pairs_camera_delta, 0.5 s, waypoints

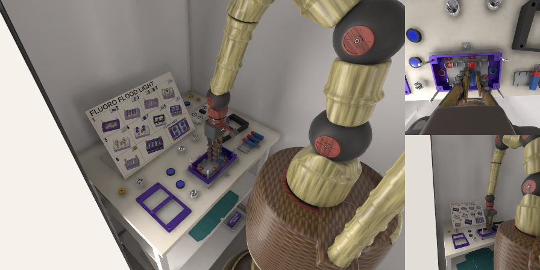R 55 82 997, 1 76 65, 67 -49 56, 17. Base. Camera 775, 0 -75 -66

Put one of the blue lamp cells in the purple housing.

position x=+1 y=+6 z=+6 rotation rx=+0.0 ry=-0.7 rz=-0.7 grip=-7 | base forward=+0 left=+0 turn_left=+0.0
